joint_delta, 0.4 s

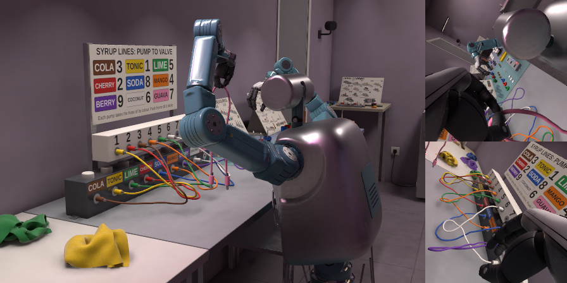R joints 138 80 -72 93 128 -96 -20, 426 -371 288, 8 17 -98, 58 79 19, 25, tips 15 27 124, 24 67 126, 7 67 125. L joints 150 58 -59 96 146 -94 -21, 319 210 413, 25 -24 -94, 7 97 -23, 0, tips 17 -38 107, 19 -53 109, 6 -45 63. Torso joints 151. Base. Camera -335 1575 520, 44 -88 -18, -89 -45 0

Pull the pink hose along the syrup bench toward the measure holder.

R500500500500500500500499t500500500i500500500 L500500500500500500500501t502490494i502509494m500500500 B500500500
